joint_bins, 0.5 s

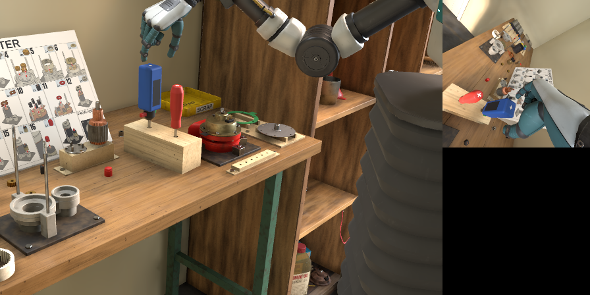R joints 41 15 85 34 -91 -52, 614 -287 248, 23 -18 -96, 62 78 0, 44, tips 15 5 125, 15 85 126, 6 43 75, -10 40 66, -21 39 60. Torso joints 452. Base. Camera 351 975 557, 7 -92 -38, -99 -11 7

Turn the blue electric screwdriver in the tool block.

138 129 107 143 131 92 71 128 130 128 128 121 128 128 128 127 128 128 127 128 128 128 128 128 128 128
